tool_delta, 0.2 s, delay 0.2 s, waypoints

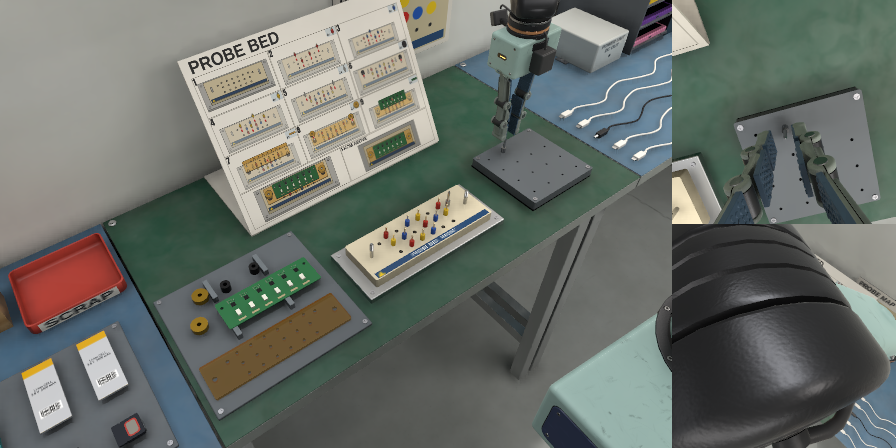R 278 610 810, 0 100 0, 83 0 56, 20. Base. Camera 690, -4 72 69, 100 5 0

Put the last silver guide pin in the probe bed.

R500500531500500501500 B500500500
